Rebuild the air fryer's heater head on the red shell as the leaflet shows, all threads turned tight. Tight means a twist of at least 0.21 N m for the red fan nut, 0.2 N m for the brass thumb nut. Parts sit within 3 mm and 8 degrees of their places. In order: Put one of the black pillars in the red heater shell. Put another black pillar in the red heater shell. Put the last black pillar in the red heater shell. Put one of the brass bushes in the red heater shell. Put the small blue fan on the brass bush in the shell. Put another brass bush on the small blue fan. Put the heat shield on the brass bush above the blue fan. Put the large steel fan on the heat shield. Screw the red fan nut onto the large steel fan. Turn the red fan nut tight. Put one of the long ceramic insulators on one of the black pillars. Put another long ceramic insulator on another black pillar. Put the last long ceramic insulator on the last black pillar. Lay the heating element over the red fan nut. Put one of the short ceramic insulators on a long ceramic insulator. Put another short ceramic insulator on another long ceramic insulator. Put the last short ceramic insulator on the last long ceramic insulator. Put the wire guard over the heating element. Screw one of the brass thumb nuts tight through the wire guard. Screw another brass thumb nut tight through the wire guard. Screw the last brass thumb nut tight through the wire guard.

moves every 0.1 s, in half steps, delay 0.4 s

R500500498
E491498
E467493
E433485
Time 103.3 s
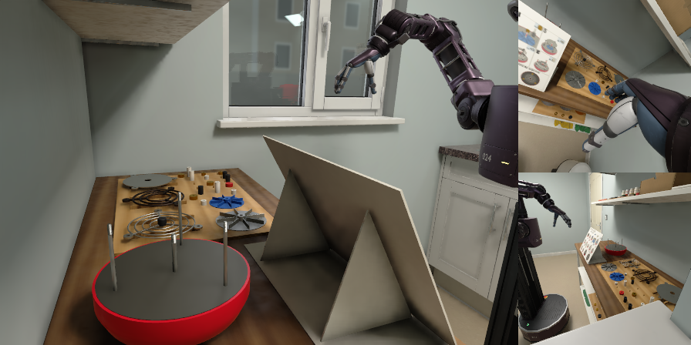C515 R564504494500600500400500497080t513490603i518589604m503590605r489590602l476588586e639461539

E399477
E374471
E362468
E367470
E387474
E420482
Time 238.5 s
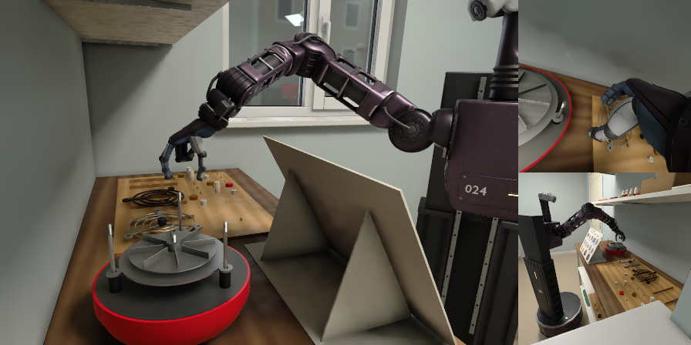C515 R461547420498599487401499513051t513507604i520571605m505571605r492534555l482533550e529483474

R508518616504506500500
R508522616
R510524616504504500500
R510526616504504500500
R512526614504506500500
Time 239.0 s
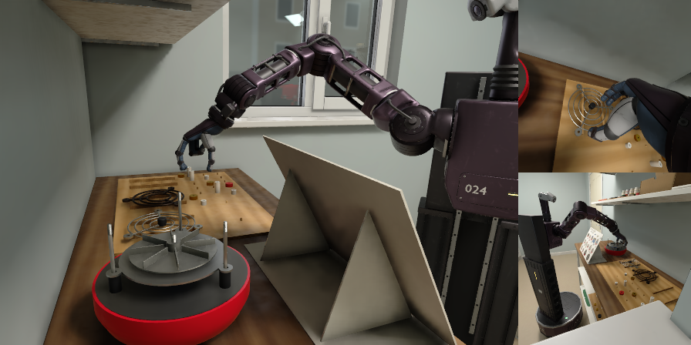C515 R461551449498599488401500516051t513507604i520571605m505571605r492534555l482533550e540483486

R512528614
R512528614502504500500
R512528612504504500500
R514530612504506500500
R514530610504506500500
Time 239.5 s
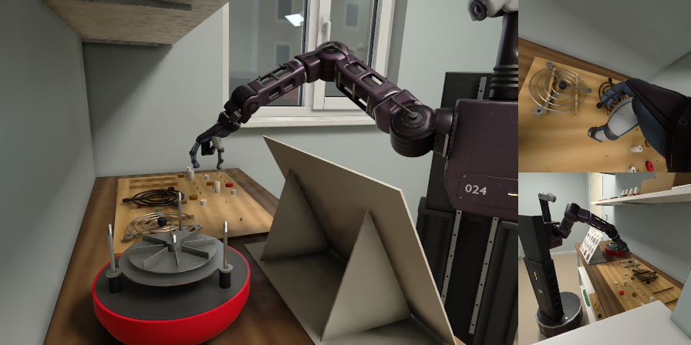C515 R464557478498599490402500520051t513507604i520571605m505571605r492534555l482533550e548488496

R514532612
R514532612504504498500
R512532612504506498500
R512530612504506500500
R510532610504506500500
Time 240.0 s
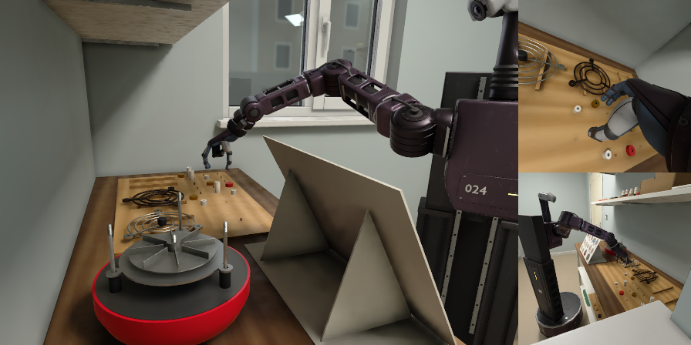C515 R467565506498600491403500524051t513507604i520571605m505571605r492534555l482533550e555501506

R508532608504506500500
R505532586504506498500
R505528560504506500500
R502516530
R502504510504502500500
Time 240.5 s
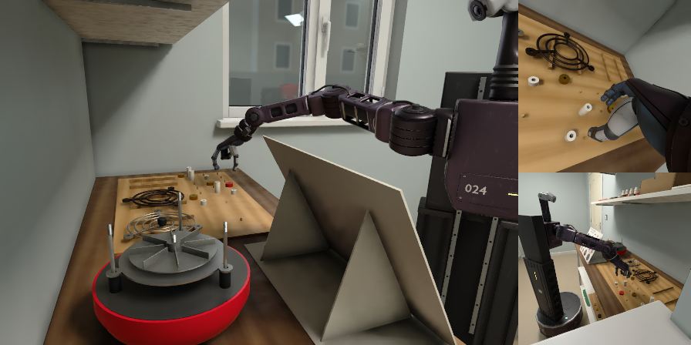C515 R469573534498600493404500528051t513507604i520571605m505571605r492534555l482533550e554519509

hold
hold
hold
hold
hold
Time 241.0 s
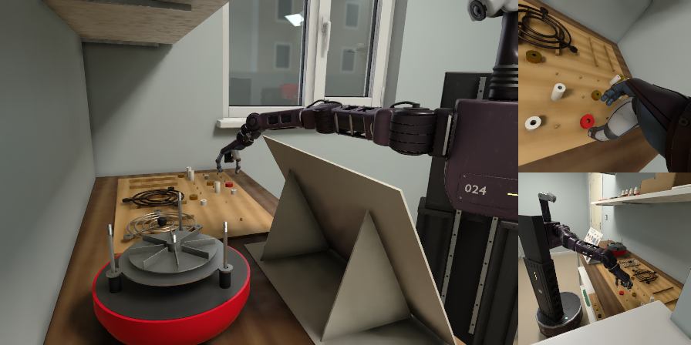C515 R470578546498600495405500531051t513508604i520571605m505571605r492534555l482533550e550525508

R502498494
R502496492
hold
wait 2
R502518498t500505500i500495500m500495500
R504536498
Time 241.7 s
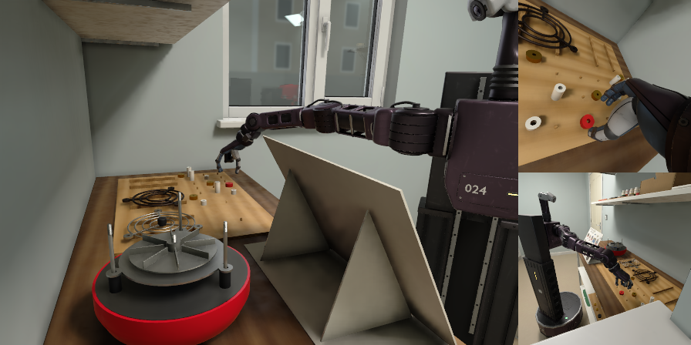C515 R470578545498600495405500531051t513508604i520571605m505571605r492534555l482533550e550524508

R502548496t500505500i500495500m500495500
R502546496t500504500i500495500m500495500
R502538496t500504500i500495500m500495500
R504528496t500504500i500495500m500495500
R504514496t500504500i500495500m500495500
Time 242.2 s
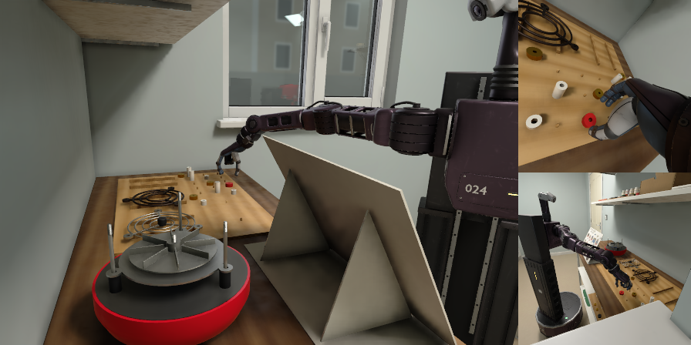C515 R470582545498600495405500531043t513511604i520567605m505567605r492534555l482533550e550528508

Rt500504500i500495500m500495500
Rt500504500i500495500m500495500
Rt500504500i500495500m500495500
Rt500504500i500495500m500495500
Rt499500500i500494500m500499500
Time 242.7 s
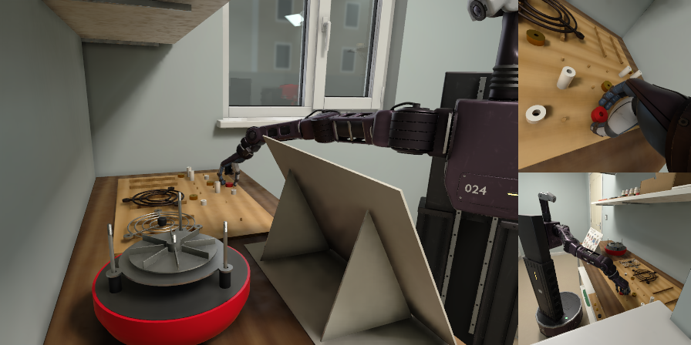C515 R470590545498600495405500531029t513517604i520559605m505559605r492534555l482533550e549532507

Rt500507499i500497499m500498499
R500494498t501514497i499495498m500495498r500500498l500500498
R502484498t502518495i499494497m500493497l501500498
R500468494500498500500t502513497i499495498m500495498r500500497
R500450488500494500500t501514497i499492498m500493498l501500498
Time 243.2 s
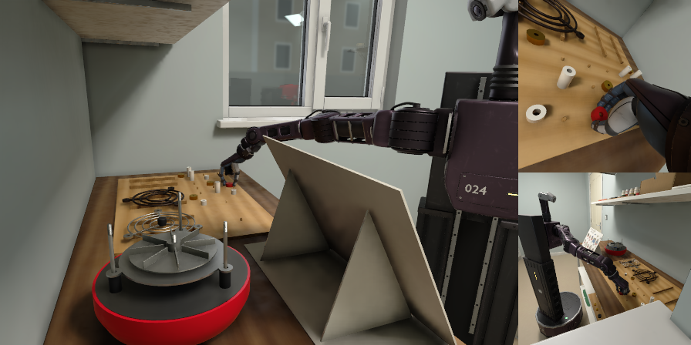C515 R470590545498600495405500531023t513519605i520554606m505555606r492534555l482533550e549532507

R494436470500488500500r500500498e506458504
R487428444500480500500r500500498l500500498e508450504
R479426420500474500500e506446500
R475428404500474502500t502516495i498491497m499492496r500500498l500500498
R474434396500474502500t502518494i498490497m499491496r500500498
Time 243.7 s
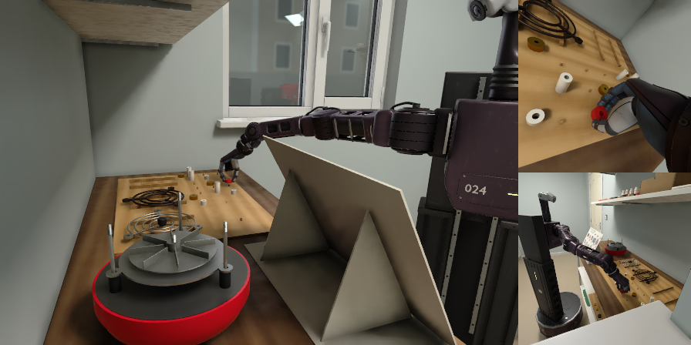C515 R470583544499600495404500529020t513521605i520554605m506554605r492534552l483533547e550527508

R474436394500476500500t502519494r500501498l500501498
R476438392500476500500
R476442390500478500500r500501499
R478444388500478500500r500501499l500501499
R480446386500476500500
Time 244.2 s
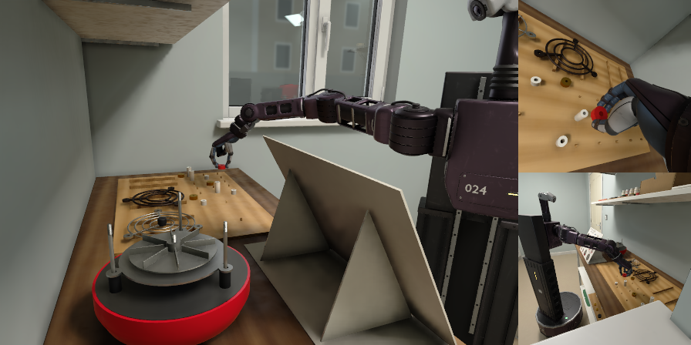C515 R464566524499600495400499509020t513521604i520554605m505553605r492533549l482533545e552513508

R482448388500476500500e476468476
R486452386498476500500
R488456384498478500500m500492497r499501499
R490458382498478500500
R492460380500476500500
